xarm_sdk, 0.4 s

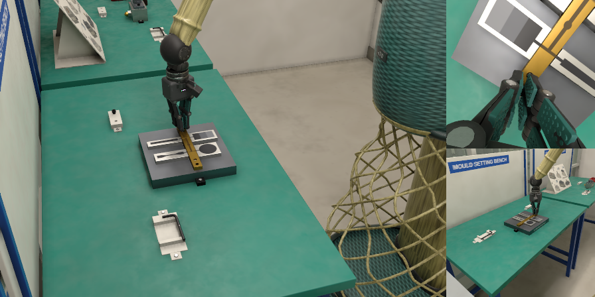R 763 -79 62, -1 0 -100, 91 41 -1, 6. Camera 873 1239 852, -15 -82 -56, -98 18 0
arm.set_servo_cartesian([763.1, -79.3, 61.8, -179.5, -0.3, 114.0])
arm.set_gripper_position(48)

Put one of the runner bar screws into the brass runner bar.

arm.set_servo_cartesian([762.9, -81.4, 61.5, -179.5, 0.3, 87.6])
arm.set_gripper_position(156)
